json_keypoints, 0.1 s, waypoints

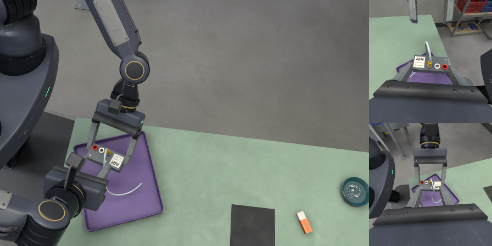R 451 -165 283, -1 71 -70, 100 1 0, 46. L 449 -98 196, -7 -75 -65, -100 10 0, 90. Camera 650 -353 1050, -5 41 -91, 96 28 8
{"right": {"points": [452.5, -249.7, 367.4, 418.3, -164.8, 283.0, 484.7, -164.2, 282.8]}, "left": {"points": [458.1, -7.9, 274.5, 394.9, -93.1, 196.1, 503.9, -103.7, 196.2]}}

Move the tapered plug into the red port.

{"right": {"points": [451.6, -206.6, 324.0, 417.4, -121.7, 239.5, 483.8, -121.1, 239.4]}, "left": {"points": [457.9, -7.5, 274.9, 399.7, -93.3, 196.6, 498.8, -102.8, 196.7]}}
